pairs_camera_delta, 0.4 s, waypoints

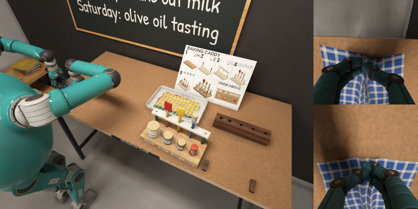R -470 -54 1188, -1 70 72, -47 63 -62, 0, tips 0 0 143, 12 0 145, -12 -3 145. L -647 -122 1256, 0 70 72, 47 -63 61, 0, tips 0 1 141, 12 -15 146, -12 -14 146. Base. Camera 828, 0 -70 -71

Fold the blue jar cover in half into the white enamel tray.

R: position x=-1 y=-7 z=-6 rotation rx=-0.7 ry=+0.1 rz=-0.1 grip=+39 thumb thumb_x=+0 thumb_y=-29 thumb_z=+3 index index_x=+0 index_y=+27 index_z=+2 middle middle_x=+0 middle_y=+30 middle_z=+2 | L: position x=+1 y=-8 z=-6 thumb thumb_x=+0 thumb_y=-17 thumb_z=-10 index index_x=+0 index_y=+19 index_z=-8 middle middle_x=+0 middle_y=+20 middle_z=-9 | base forward=+0 left=+0 turn_left=+0.0
